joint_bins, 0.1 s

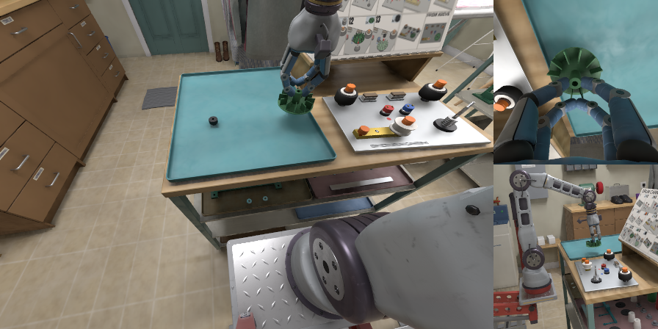R joints 1 -7 121 -1 59 -80, 693 -10 95, 12 -2 -99, 18 98 0, 13, tips 18 -15 146, 18 14 146, -18 6 143, -18 -5 143. Torso joints 156. Base. Camera 318 179 317, 57 -9 -81, -16 -99 0

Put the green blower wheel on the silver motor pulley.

142 126 128 130 129 111 0 128 128 128 128 128 128 128 128 128 128 128 128 128 128 128 128
